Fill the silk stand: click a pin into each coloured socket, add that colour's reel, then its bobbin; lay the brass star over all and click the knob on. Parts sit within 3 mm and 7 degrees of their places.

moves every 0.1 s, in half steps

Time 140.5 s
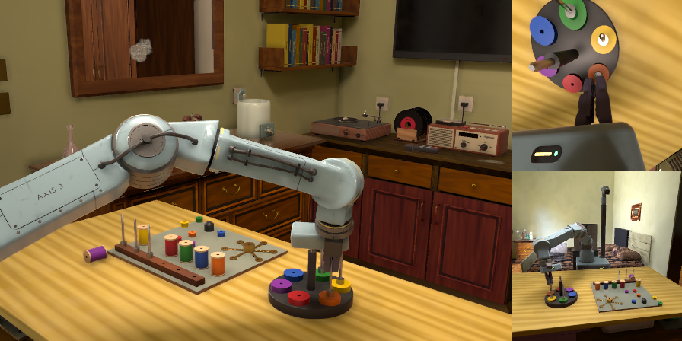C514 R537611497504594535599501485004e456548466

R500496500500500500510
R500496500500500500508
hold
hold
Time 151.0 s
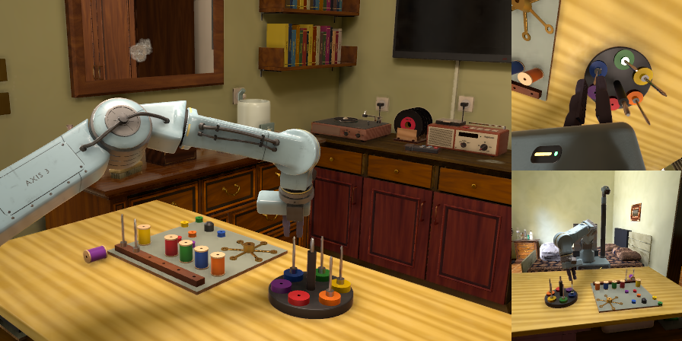C514 R521602522505594534599501485014e442543479

R425458524
R401482535
R396502534
R394510535
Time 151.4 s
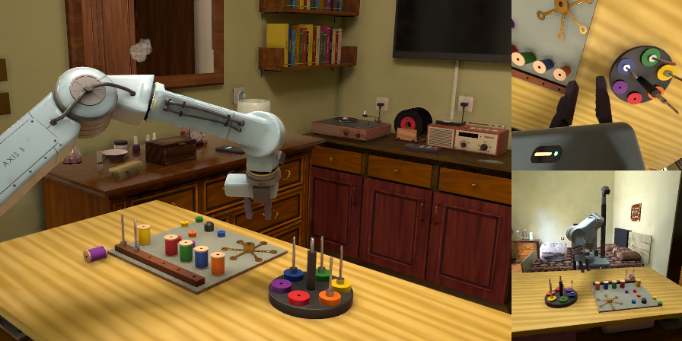C514 R502597529505594534599501485028e426530484

R391510537
R392510536
R394510535e414476517
R394510535
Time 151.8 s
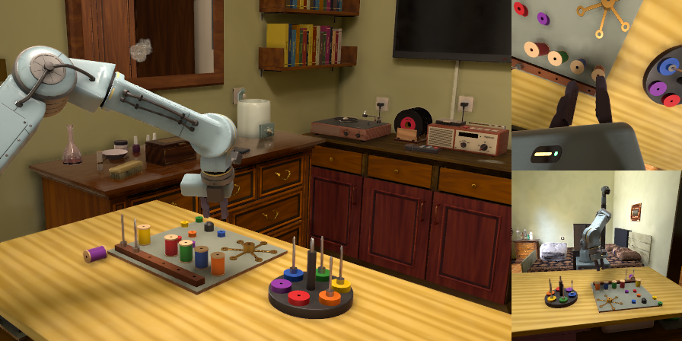C514 R478599536504594534599501485028e407523487

R393510537499500498500
R393510537
R393510537
R392510536
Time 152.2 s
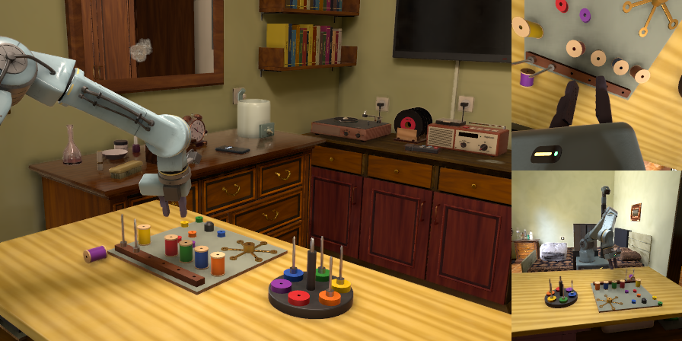C514 R455602544505594534599500485028e389519489

R394510535
R412508530
R430508524
R459504514
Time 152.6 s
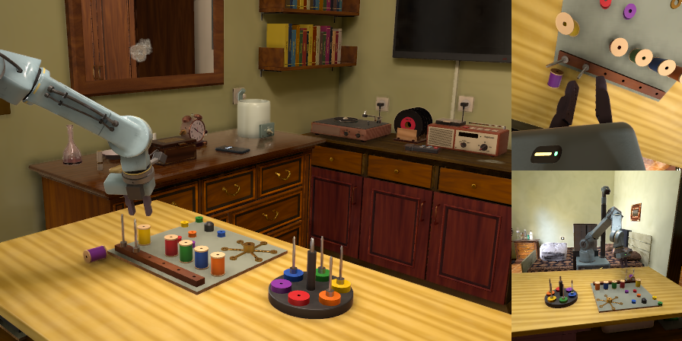C514 R436603550505594533599500485028e376518489

R481502507
R495500503
hold
hold
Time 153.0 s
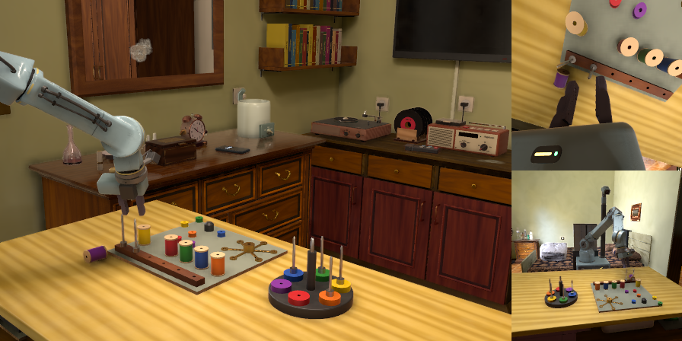C514 R433604551505594533599500485028e374518489

hold
R495526508500500500488
R490548514500500500485
R490552511
